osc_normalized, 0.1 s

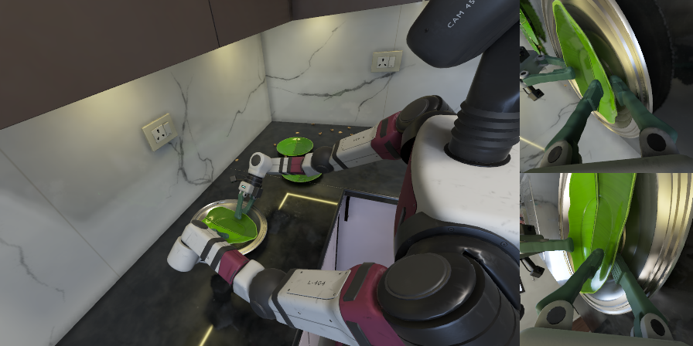R 585 -99 31, 16 71 -68, -15 -67 -73, 11. L 582 21 31, 13 -72 -69, -12 68 -73, 13. Camera 163 363 642, 45 -68 -58, -88 -45 -15

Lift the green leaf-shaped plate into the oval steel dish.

[0.000, 0.000, 0.000, 0.000, 0.000, 0.000, 0.74, 0.000, 0.000, 0.000, 0.000, 0.000, 0.000, 0.74]
